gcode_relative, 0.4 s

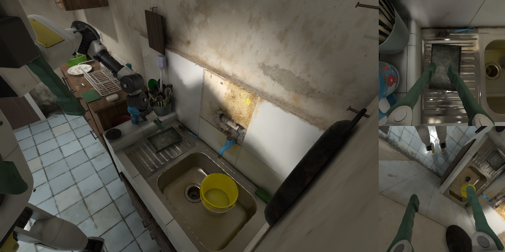R 354 33 672, 0 0 -100, 0 100 0, 124. L 355 643 133, 32 30 -90, 58 -81 -7, 31. Camera 560 -126 868, -3 73 -69, 100 7 3

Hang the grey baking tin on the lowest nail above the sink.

T2 G91 G1 X-21.7 Y29.0 Z-53.5 A2.1 B0.7 C7.1 S30.6
